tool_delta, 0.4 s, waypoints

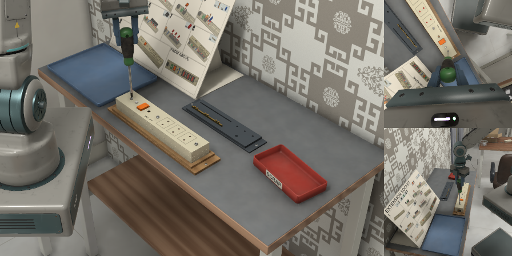R -173 723 1330, 0 100 0, -97 0 -24, 31. Base. Camera 951, -1 60 80, 100 1 0

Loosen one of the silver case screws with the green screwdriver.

R500501510500500500491 B500500500
